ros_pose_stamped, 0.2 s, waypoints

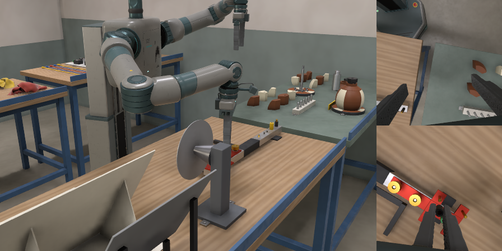R 553 -328 125, 0 -1 -100, 10 -99 1, 15. L 447 377 370, 0 0 -100, 0 100 0, 128. Base. Camera 830 -1604 648, -30 89 -33, 95 31 -1
right_pose: {position: {x: 0.5525, y: -0.3278, z: 0.1248}, orientation: {x: 0.999, y: 0.051, z: -0.003, w: 0.003}}
right_gripper: {position: 0.0145}
left_pose: {position: {x: 0.4467, y: 0.3768, z: 0.3698}, orientation: {x: 0.000, y: -1.000, z: 0.000, w: 0.001}}
left_gripper: {position: 0.1280}
base: {forward: 0.0000, left: 0.0000, turn_left: 0.000}

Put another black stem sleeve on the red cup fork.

right_pose: {position: {x: 0.5526, y: -0.3278, z: 0.1237}, orientation: {x: 0.999, y: 0.052, z: -0.001, w: 0.001}}
right_gripper: {position: 0.0000}
left_pose: {position: {x: 0.4465, y: 0.3763, z: 0.3701}, orientation: {x: 0.000, y: -1.000, z: 0.000, w: 0.001}}
base: {forward: 0.0000, left: -0.0002, turn_left: 0.000}
